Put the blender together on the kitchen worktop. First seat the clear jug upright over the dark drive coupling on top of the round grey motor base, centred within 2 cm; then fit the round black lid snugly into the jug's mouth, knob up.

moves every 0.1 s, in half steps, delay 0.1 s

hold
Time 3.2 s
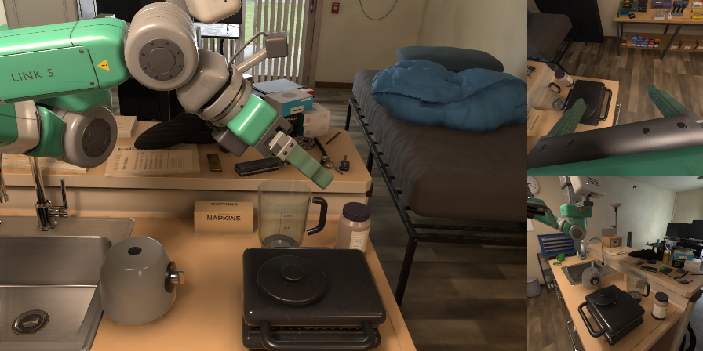C529 R520570383572566521536489407110e393549368

Re502508495
Re505522487
hold
hold
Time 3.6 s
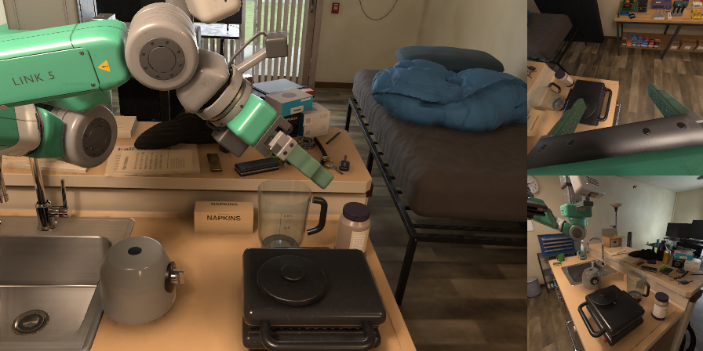C529 R520570383572566521536489407110e393551367

hold
hold
B500505500
B500513500
B500523500
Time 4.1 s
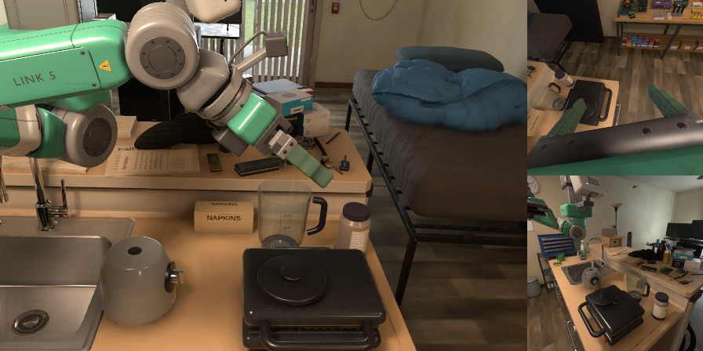C529 R520570385572566521536489407110e393552367

B500531500
B500539500
B500546500
B500552499
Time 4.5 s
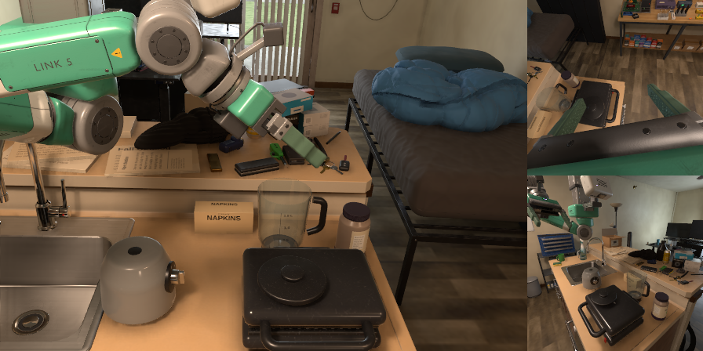C529 R519570402572566521536489407110e393552385

B500557499
B500562500
B500566500
B500569500
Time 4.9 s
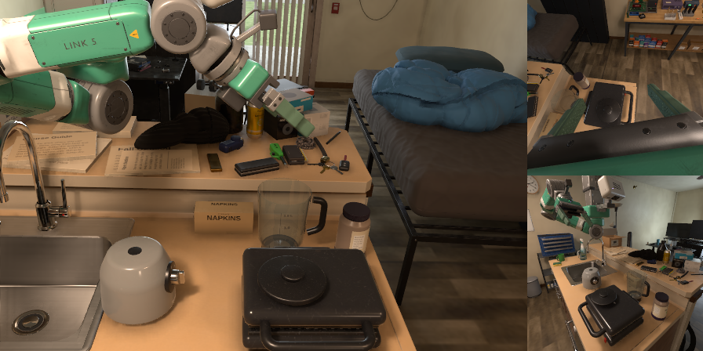C529 R517570429572566521536490407110e391552412

B500569500
B500570500
B500568499
B500566499
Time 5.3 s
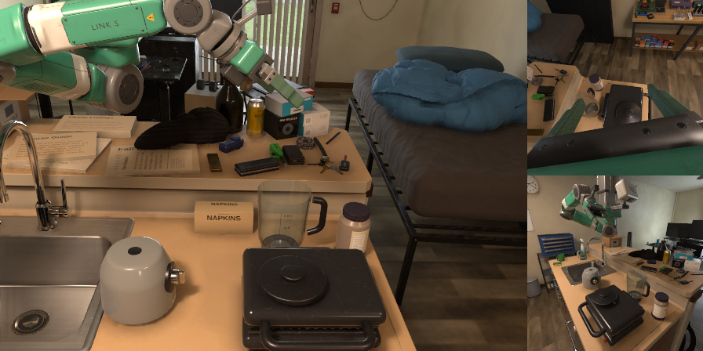C529 R516570460572566520536489407110e390552443

B500562500
B500558500
B500552500
B500547500
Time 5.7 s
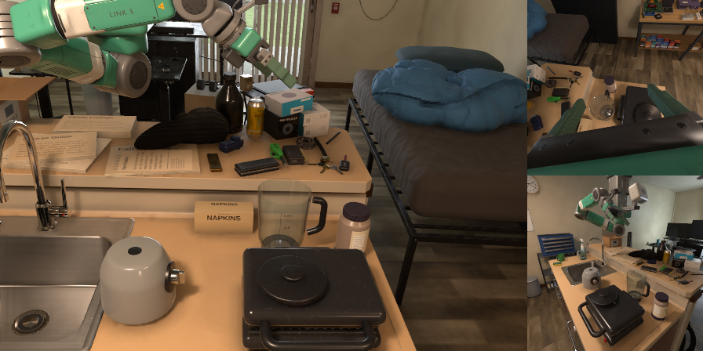C529 R515570482572566520536489407110e389552463

B500540500
B500532499
B500523499
B500515500
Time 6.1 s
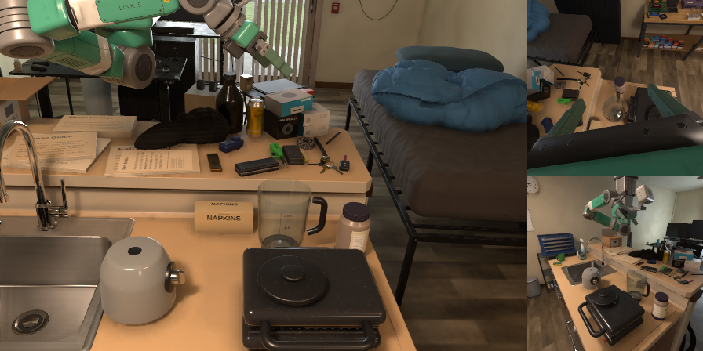C529 R514570500572566520536490407110e387552483

hold
hold
hold
hold
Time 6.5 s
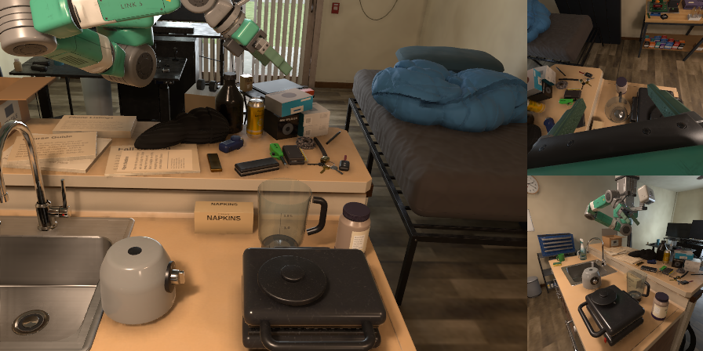C529 R514570501572566520536489407110e387552484

hold
R510514507501498502500
R525530515500496504493
R542550524498494505500
R554566530497492508495
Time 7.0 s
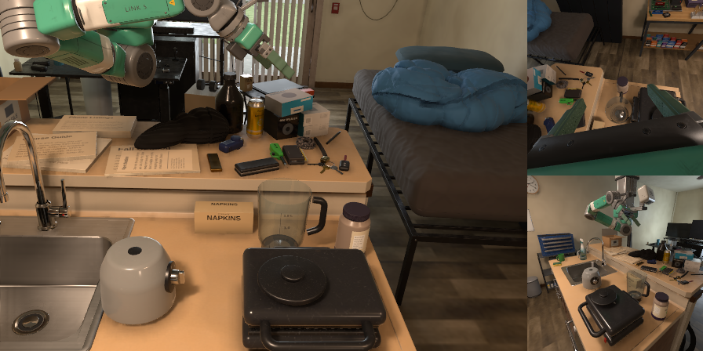C529 R517574503570568522538490408103e393552483

R561580536498486510500e576504482
R564586539498482510494
R565588540496478511500
R564588539496474511495
